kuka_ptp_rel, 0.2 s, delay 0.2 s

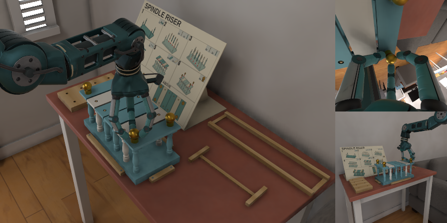R joints -84 39 47 10 -78 129, 163 469 166, 32 -33 -89, 61 -64 45, 30, tips 0 -24 152, 20 12 152, -19 11 153. Torso joints 823. Base. Camera 609 -45 763, -44 65 -62, 82 57 1

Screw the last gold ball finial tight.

PTP_REL {A1 -0.22, A2 -4.21, A3 7.38, A4 -0.17, A5 -8.56, A6 -22.98}
GRIP(32.6)
SET_middle({middle_x -1.6, middle_y 0.9, middle_z 0.0})
